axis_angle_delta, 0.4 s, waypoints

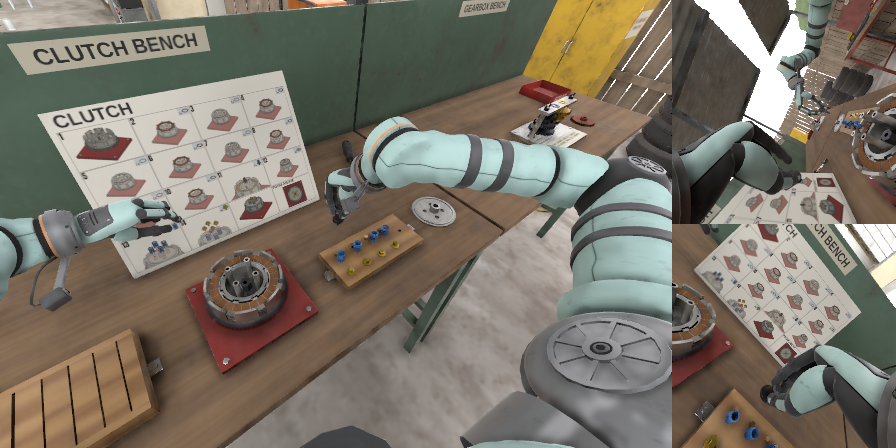R 462 -262 171, 1 -1 -100, 99 13 1, 6, tips 13 29 104, 20 49 105, 6 46 105. L 539 21 195, 31 -65 -70, 11 75 -65, 5, tips 13 -27 105, 13 -52 106, 6 -37 62. Base. Head -29 41. Camera 117 -42 550, 60 -37 -71, -48 -87 5

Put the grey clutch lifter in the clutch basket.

right position: -0.4 15.7 -0.4; rotation: 0.92 -0.40 -0.04 0.5; gripper: 0.0; thumb: 0.1 0.8 -0.2; index: -0.1 -0.5 -0.2; middle: 0.0 -0.2 -0.1
left position: 0.0 0.1 0.0; gripper: 0.5; thumb: 0.0 0.0 0.0; index: 0.0 0.0 0.0; middle: 0.0 0.0 0.0
base: 0.0 0.0 0.0
